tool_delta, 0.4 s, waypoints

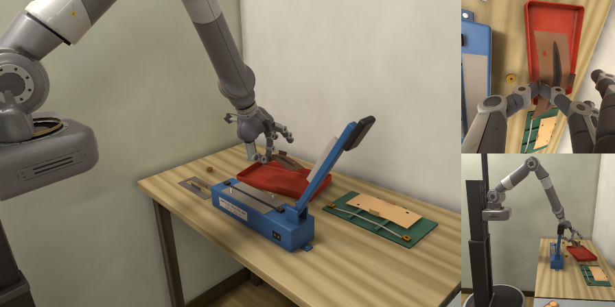R 76 447 1056, 27 91 30, 62 -40 67, 0, tips 0 -11 175, 30 94 176, 0 9 177, -30 94 176. Base. Camera 593, -3 38 93, 100 8 0

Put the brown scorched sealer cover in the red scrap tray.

R517570549499500499500t500509496i500500500m500487494r500500500 B500500500
